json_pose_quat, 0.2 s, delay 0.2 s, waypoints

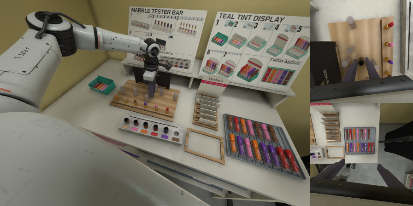R 420 -310 1131, 0 0 -100, 0 -100 0, 128. L 538 267 890, 0 0 -100, -97 -23 0, 34. Base. Head 28 49. Camera 138 37 1335, 57 31 -76, 47 -88 0
{"right": {"position": [0.420, -0.310, 1.131], "rotation": [0.000, -1.000, 0.001, 0.000], "gripper": 0.128}, "left": {"position": [0.538, 0.267, 0.890], "rotation": [0.001, 0.783, -0.621, -0.002], "gripper": 0.034}, "base": [0.000, 0.000, 0.000], "head": [0.489, 0.862]}

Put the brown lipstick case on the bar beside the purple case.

{"right": {"position": [0.420, -0.309, 1.132]}, "left": {"position": [0.538, 0.267, 0.891], "rotation": [-0.003, 0.784, -0.621, -0.005], "gripper": 0.014}, "base": [-0.001, 0.000, 0.000], "head": [0.483, 0.861]}
